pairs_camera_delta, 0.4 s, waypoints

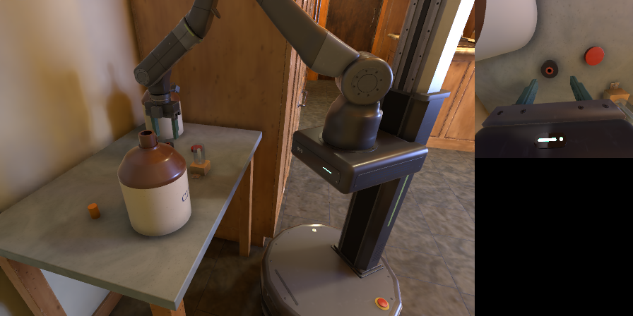R -257 -87 939, 0 87 49, 95 15 -26, 66. Camera 460, 0 -87 -50

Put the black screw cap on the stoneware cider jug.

position x=-4 y=-1 z=+15 rotation rx=+0.4 ry=+10.5 rz=+5.8
